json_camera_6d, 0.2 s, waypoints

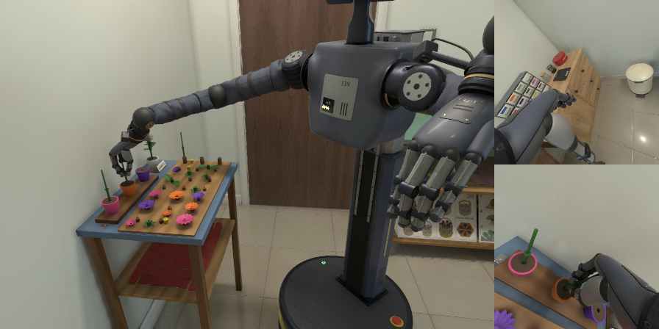R -432 28 1118, 5 90 43, -99 -3 17, 1, tips 15 39 124, 24 56 125, 6 54 125, -10 41 65, -21 40 58. L 235 44 415, 5 90 43, 85 -26 46, 96, tips 15 12 123, 21 -106 124, 4 -106 125, -13 -107 122, -28 -104 102. Base. Camera 588, -5 -90 -43
{"right": {"position": [-0.432, 0.028, 1.118], "rotation": [-0.165, 0.433, -0.886, -0.985, -0.026, 0.170], "gripper": 0.001, "thumb": [0.015, 0.039, 0.124], "index": [0.024, 0.056, 0.125], "middle": [0.006, 0.054, 0.125], "ring": [-0.010, 0.041, 0.065], "little": [-0.021, 0.040, 0.058]}, "left": {"position": [0.235, 0.044, 0.415], "rotation": [-0.531, -0.338, 0.777, 0.846, -0.264, 0.463], "gripper": 0.096, "thumb": [0.015, 0.012, 0.123], "index": [0.021, -0.106, 0.124], "middle": [0.004, -0.106, 0.125], "ring": [-0.013, -0.107, 0.122], "little": [-0.028, -0.104, 0.102]}, "base": [0.000, 0.000, 0.000]}

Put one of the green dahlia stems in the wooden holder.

{"right": {"position": [-0.432, 0.032, 1.119], "rotation": [-0.164, 0.431, -0.887, -0.985, -0.027, 0.169], "gripper": 0.009, "thumb": [0.015, 0.034, 0.124], "index": [0.024, 0.061, 0.125], "middle": [0.006, 0.060, 0.125], "ring": [-0.010, 0.041, 0.065], "little": [-0.021, 0.040, 0.058]}, "left": {"position": [0.235, 0.044, 0.415], "rotation": [-0.531, -0.338, 0.777, 0.846, -0.264, 0.463], "gripper": 0.096, "thumb": [0.015, 0.012, 0.123], "index": [0.021, -0.106, 0.124], "middle": [0.004, -0.106, 0.125], "ring": [-0.013, -0.107, 0.122], "little": [-0.028, -0.104, 0.102]}, "base": [0.000, 0.000, 0.000]}
